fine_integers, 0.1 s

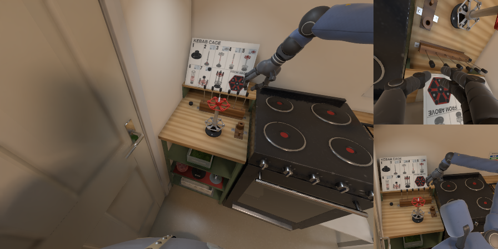R 899 -244 228, 26 32 -91, -6 95 32, 20, tips 0 -22 177, 15 21 178, -15 21 179. Base. Camera 137 5 655, 69 11 -71, 15 -99 0
89867,-24376,22843,-291,28269,4763,2009,0,-2201,17667,1517,2051,17841,-1517,2066,17857,0,0,0

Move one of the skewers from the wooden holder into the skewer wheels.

89828,-24464,22284,-301,28274,4770,2029,0,-2153,17699,1517,2090,17853,-1517,2057,17863,3,11,2
